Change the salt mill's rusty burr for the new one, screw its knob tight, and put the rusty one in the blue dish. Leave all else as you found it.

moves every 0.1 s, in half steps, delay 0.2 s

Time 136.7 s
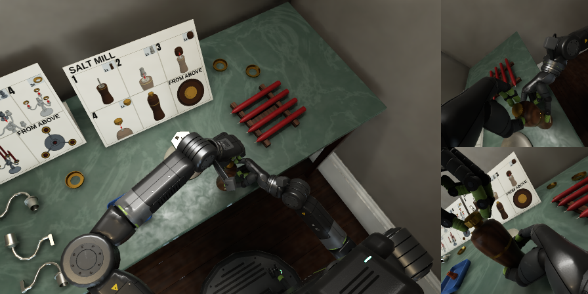C566 R516750337408534483482500598038t515520624i523572625m506573625r490543556l478542551e619763271 L515722337499600500424499436029t516475624i524431626m506432625r490458558l478460553e445673265

L503498498500408500500r500500502l500500502e515520524
L502498499500394500500
L500498500500384500500
L503496500501378502500r500500502l500500502
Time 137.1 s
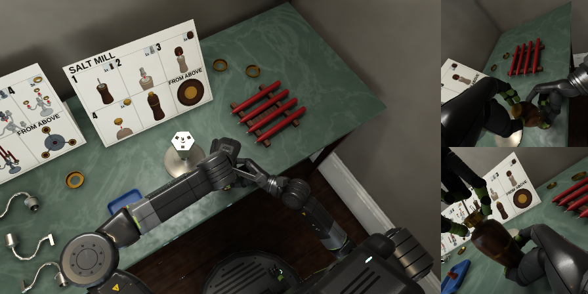C566 R516750336407534483482500598038t515520624i523572625m506573625r490543556l478542551e619763271 L515722336500600500481500402029t515475624i524431626m506431625r490458564l478460557e446669265

L503498498500378500500r500500502e585476569
L502498499500376500500r500501501e597476568
Re500498500 L500498500498376501500r500501501e606460559
L502498499498376501500l501500500e605470552
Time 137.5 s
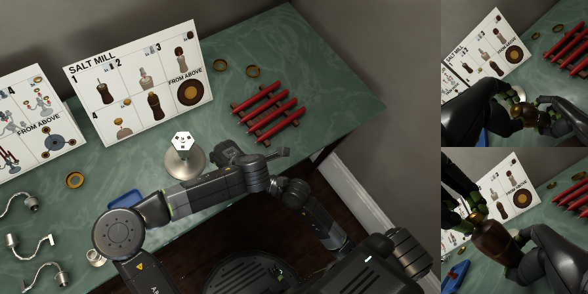C566 R516750337407534483482500598038t515520624i523572625m506573625r490543556l478542551e619763271 L516722336501600501558500418029t515475624i524431626m506431625r490459566l478461559e458667276

L502498499498376501500
L502498496498376501500e584514540
Re503500500 L502500496497376500500e584500530
L500498497498378501500e583482521
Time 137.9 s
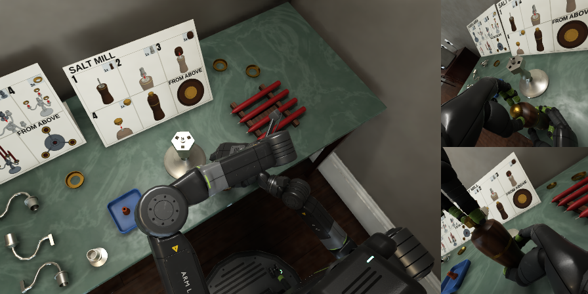C566 R516750337407534483482500598038t515520624i523572625m506573625r490543556l478542551e619762271 L516722337501600501599499489029t515475624i524431626m506431625r490460566l479461560e477662286

L500498500500404500500e564480513
L500496500500448500500
hold
hold
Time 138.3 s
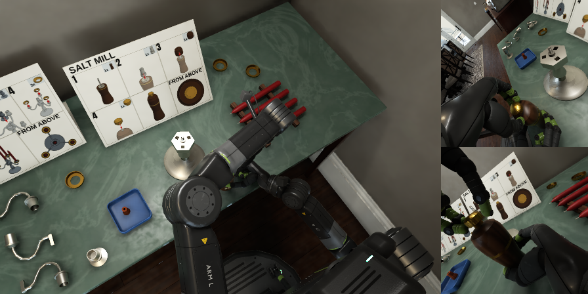C566 R516750337407534483482500598038t515520624i523572625m506573625r490543556l478542551e619763271 L516722337500600500581500558029t515475624i524431626m506431625r490460566l479461560e492661290

hold
Rt503536488
hold
Lt500496500i500506500m500504500
hold
L498498497500502500500t500496500i500506500m500504500
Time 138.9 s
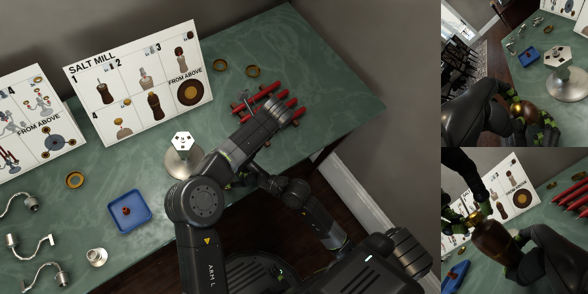C566 R516750337407534483482500598038t515520624i523572625m506573625r490543556l478542551e619763271 L516722337500600500580500560029t515475624i524431626m506431625r490460566l479461560e493661291

Lt500496500i500500499m500499500
L500498497500502500500t500496500
L500500497500502500500t500494499i499506499m500503499r500500499
L500500497500528500500t501487496i498512497m500509497r500500497l500500497e485502496
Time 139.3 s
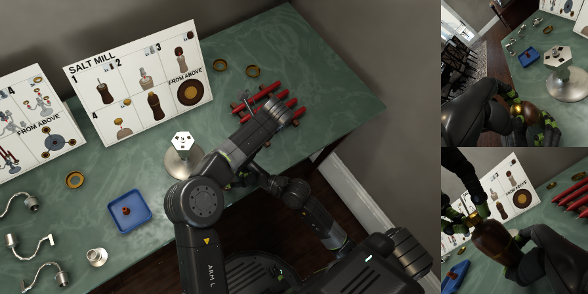C566 R516750337407534483482500598038t515520624i523572625m506573625r490543556l478542551e619763271 L516722337500600500580500559022t515472624i524435626m506434625r490460566l479461560e493661290

L498500497500570500500t502480493i497516496m500513496e457504489
L498500497499606498500t502478492r500500497e437508485
L498498497500620500500t502477491i498514495r500500497l501500498
L498498497502624499500l501499498e420494469
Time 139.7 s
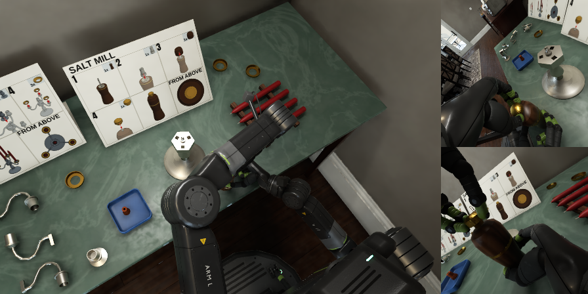C566 R516750337407534483482500598038t515520624i523572625m506573625r490543556l478542551e619763271 L516722337500600500591500542018t516469624i524437625m506436625r490460564l479460557e490661290

L498498497502622499500t501478491r500500497l501499498
L498498497499620498500r500500497l500500498e408508456
L496498498500622500500
L496498498500622500500i498513496r500499497l500500498
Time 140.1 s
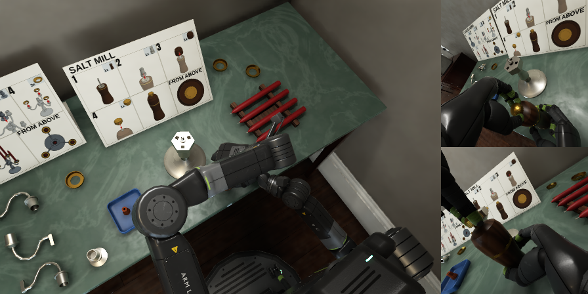C566 R516750337407534483482500598038t515520624i523572625m506573625r490543556l478542551e619762271 L516722336500600500592500462018t516469624i524437625m507436625r491460561l479460555e474660284

L497498500500622500500e409516433
L497498500500618500500
L497498500499610498500m499509496r499499499l500499499
L497500500500602497500e451528454
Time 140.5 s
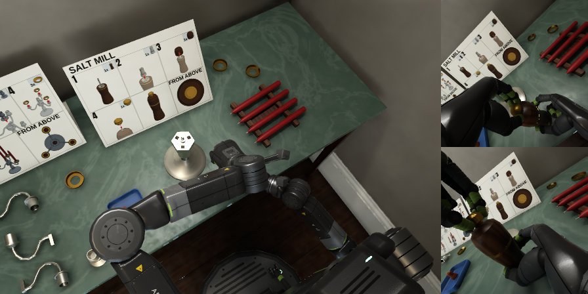C566 R516750337407534483482500598038t515520624i523572625m506573625r490543556l478542551e619763271 L516722336500600500544500410018t515470624i524438625m507436625r491460558l479460553e456663273

L498498501500596497500
L498498501499590498500r500499499l500499499
L500498503499588498500
L500498503499588498500
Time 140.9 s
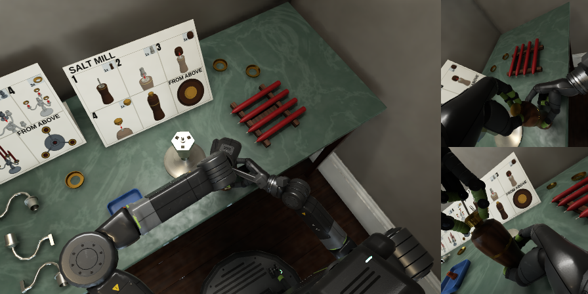C566 R516750337407534483482500598038t515520624i523572625m506573625r490543556l478542551e619762271 L515722336499600500463500407017t515470624i524438625m506436624r490459557l479459552e445668264

L500498503499590498500e515562527
L501500502497596500500
L501500502497606500500
L504498502497616500500
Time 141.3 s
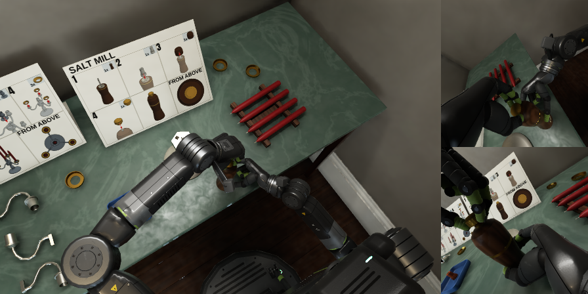C566 R516750337407534483482500598038t515520624i523572625m506573625r490543556l478542551e619763271 L515722337499600501417500444017t516470624i524438625m506436624r490458556l478458551e445677265

L504498502497622500500e590510578
L504498499497598500500
L503498498497554500500
hold
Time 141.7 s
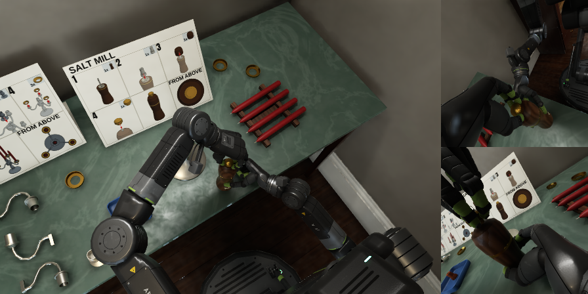C566 R516750337407534483482500598038t516520624i523572625m506573625r490543556l478542551e619763271 L515722337500600501400500505017t516470624i524438625m506436624r490458556l478458551e457684277

hold
hold
Lt500483495i498510497m500507498r500499500
Lt500494498i499503499m500502499
